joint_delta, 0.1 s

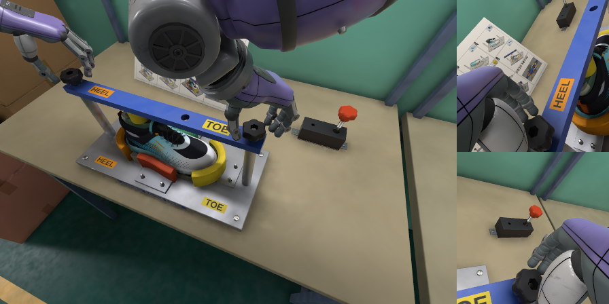R joints 144 11 -109 116 97 -103 162, 408 -45 221, 1 0 -100, 43 -90 1, 50, tips 15 14 124, 21 79 125, 4 78 126, -13 79 122. L joints 120 61 -89 68 121 -75 -60, 564 341 223, 0 0 -100, -42 91 0, 50, tips 15 -14 124, 21 -79 126, 4 -79 126, -12 -79 122. Torso joints 421. Base. Head 0 54. Camera 163 0 491, 58 0 -81, 0 -100 0

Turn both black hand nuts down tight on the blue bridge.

R515526496561433538407499t500500500i500500500m500500500r500500500 L509534488568459566625499t500500500i500500500m500499500r500500500 B500500500
